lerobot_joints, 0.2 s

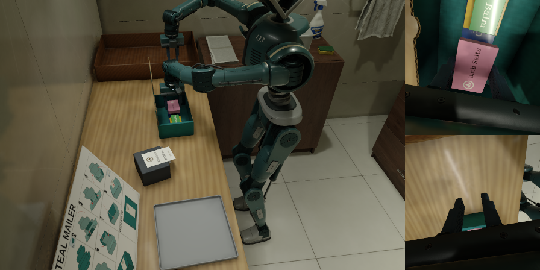R joints 102 58 -103 105 -85 86 -48, 449 -277 182, 0 0 -100, -100 -7 0, 30. L joints 86 0 -108 72 -88 72 -15, 467 -53 53, 0 0 -100, 100 6 0, 54. Torso joints 484. Base. Camera 505 1235 986, -10 -75 -66, -99 13 1
{"right_j1.pos": 101.7, "right_j2.pos": 57.7, "right_j3.pos": -102.9, "right_j4.pos": 105.2, "right_j5.pos": -84.5, "right_j6.pos": 85.6, "right_j7.pos": -47.6, "right_grip.pos": 27, "left_j1.pos": 86.4, "left_j2.pos": 0.3, "left_j3.pos": -107.9, "left_j4.pos": 71.8, "left_j5.pos": -87.9, "left_j6.pos": 71.9, "left_j7.pos": -14.7, "left_grip.pos": 49, "t1.pos": 484.5, "forward.pos": 0.0, "left.pos": 0.0, "turn_left.pos": 0.0}

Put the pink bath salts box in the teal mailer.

{"right_j1.pos": 101.7, "right_j2.pos": 57.7, "right_j3.pos": -102.9, "right_j4.pos": 105.2, "right_j5.pos": -84.5, "right_j6.pos": 85.6, "right_j7.pos": -47.6, "right_grip.pos": 27, "left_j1.pos": 84.3, "left_j2.pos": -0.3, "left_j3.pos": -109.0, "left_j4.pos": 70.2, "left_j5.pos": -89.1, "left_j6.pos": 70.2, "left_j7.pos": -15.2, "left_grip.pos": 47, "t1.pos": 484.6, "forward.pos": -0.1, "left.pos": 0.1, "turn_left.pos": 0.0}
